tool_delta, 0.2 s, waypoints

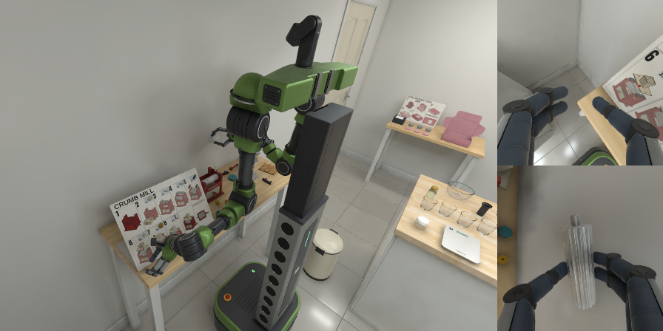R -124 697 1365, -91 40 11, -34 -88 33, 29, tips 0 -22 145, 12 23 146, -12 23 146. L -267 858 604, -63 77 -12, -19 0 98, 32, tips 0 25 145, 12 -24 146, -12 -24 147. Base. Camera 981, 6 53 84, 99 -11 0

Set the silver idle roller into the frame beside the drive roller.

R526499508502515483485t500522492i500481493m500483494 L500500500500500500499t500500500i500500500m500500500 B500500500
